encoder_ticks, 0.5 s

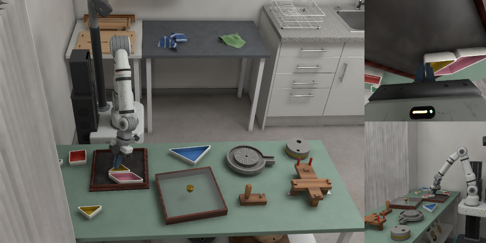R joints 83 11 133 -47 26 91, 40 -430 48, -28 -32 -91, 73 -68 1, 4. Torso joints 344. Base. Camera 212 -1860 1419, 8 79 -61, 100 -7 3
2994,2178,3562,1515,2341,3086,4,344,0,0,2048

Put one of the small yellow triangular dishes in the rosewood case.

2994,2190,3567,1488,2329,3116,0,344,0,0,2048
